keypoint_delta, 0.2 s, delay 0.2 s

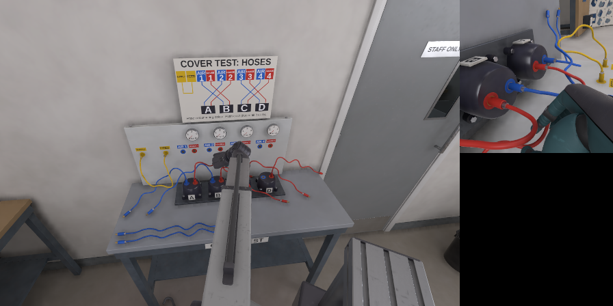R -42 683 854, 7 70 71, -97 22 -12, 5, tips 15 30 122, 16 65 123, 6 36 87, -8 31 78, -18 32 70. Base. Head -64 35. Camera 1696, 0 58 82, 100 0 0

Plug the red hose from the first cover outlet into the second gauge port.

R500508505505498501496500500t500499500i500500500m500499500r500500500l501501500 B500500500
